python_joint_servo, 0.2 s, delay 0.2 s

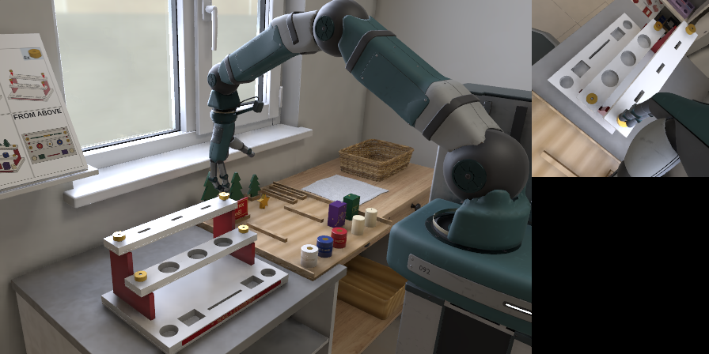R joints 94 52 66 62 -94, -18 -605 1038, -60 0 -80, 80 -1 -60, 96, tips 15 -12 123, 24 105 125, 7 107 125. Torso joints 740. Base. Camera 763 197 1439, -70 -63 -35, -68 73 3
arm.servo_j([1.642, 0.900, 1.155, 1.081, -1.635])
arm.gripper.move(0.096)
arm.move_thumb(0.015, -0.012, 0.123)
arm.move_index(0.024, 0.105, 0.125)
arm.move_middle(0.007, 0.107, 0.125)
torso.move(0.740)
base.move(0.000, 0.000, 0.000)

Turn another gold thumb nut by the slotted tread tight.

arm.servo_j([1.622, 0.919, 1.139, 1.079, -2.378])
arm.move_thumb(0.015, -0.012, 0.124)
arm.move_index(0.023, 0.106, 0.124)
